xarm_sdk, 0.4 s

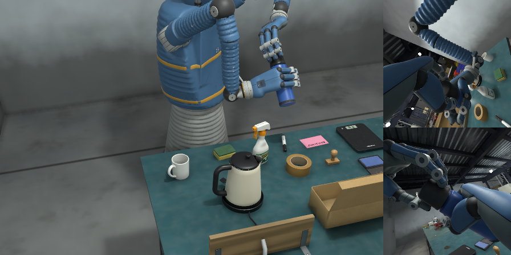R 663 -199 338, 50 84 -23, 70 -23 67, 0, tips 27 64 193, 37 95 197, 8 80 195, -22 87 191. L 573 -213 425, 52 -48 -71, 22 87 -44, 62, tips 33 -30 198, 37 -118 199, 6 -118 200, -22 -111 194. Camera 1197 -2027 1288, -43 71 -56, 86 51 -2
right.set_servo_cartesian([663.2, -199.4, 338.5, 109.1, -44.7, 135.6])
right.set_gripper_position(0)
right.move_thumb(26.7, 63.8, 193.4)
right.move_index(36.5, 95.3, 196.9)
right.move_middle(7.8, 80.5, 195.3)
right.move_ring(-21.6, 87.1, 190.7)
left.set_servo_cartesian([573.4, -212.6, 425.2, -148.3, 33.9, -175.2])
left.set_gripper_position(345)
left.move_thumb(33.4, -30.1, 198.0)
left.move_index(37.2, -118.3, 199.5)
left.move_middle(6.1, -118.4, 199.7)
left.move_ring(-21.7, -111.1, 193.6)

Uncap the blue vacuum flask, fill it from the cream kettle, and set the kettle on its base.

right.set_servo_cartesian([666.2, -202.2, 342.0, 104.5, -45.3, 135.7])
right.move_thumb(27.8, 78.0, 189.1)
right.move_index(36.4, 88.1, 195.2)
right.move_middle(7.8, 80.7, 195.5)
right.move_ring(-21.5, 85.3, 190.1)
left.set_servo_cartesian([575.9, -211.4, 426.9, -135.5, 5.7, -137.9])
left.set_gripper_position(263)
left.move_thumb(31.5, -59.1, 192.0)
left.move_index(35.6, -97.2, 195.4)
left.move_middle(7.8, -107.3, 196.5)
left.move_ring(-21.7, -111.0, 193.7)
